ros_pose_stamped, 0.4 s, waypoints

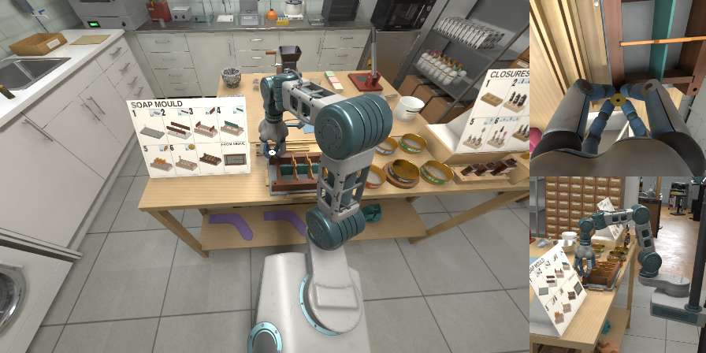R 524 218 85, 0 0 -100, -80 60 0, 20, tips 0 -19 156, 19 0 157, 0 21 157, -20 0 157. Base. Camera 13 174 605, 59 9 -80, 15 -99 0
pose: {position: {x: 0.5238, y: 0.2182, z: 0.0850}, orientation: {x: 0.445, y: -0.895, z: 0.000, w: 0.002}}
gripper: {position: 0.0203}
thumb: {thumb_x: 0.0000, thumb_y: -0.0188, thumb_z: 0.1565}
index: {index_x: 0.0194, index_y: 0.0000, index_z: 0.1574}
middle: {middle_x: 0.0000, middle_y: 0.0205, middle_z: 0.1572}
ring: {ring_x: -0.0199, ring_y: 0.0000, ring_z: 0.1572}
base: {forward: 0.0000, left: 0.0000, turn_left: 0.000}

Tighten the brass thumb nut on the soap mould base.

pose: {position: {x: 0.5237, y: 0.2192, z: 0.0859}, orientation: {x: 0.034, y: -0.999, z: 0.000, w: -0.002}}
gripper: {position: 0.0051}
thumb: {thumb_x: 0.0000, thumb_y: 0.0017, thumb_z: 0.1451}
index: {index_x: -0.0146, index_y: 0.0000, index_z: 0.1354}
middle: {middle_x: 0.0000, middle_y: -0.0127, middle_z: 0.1362}
ring: {ring_x: 0.0115, ring_y: 0.0000, ring_z: 0.1367}
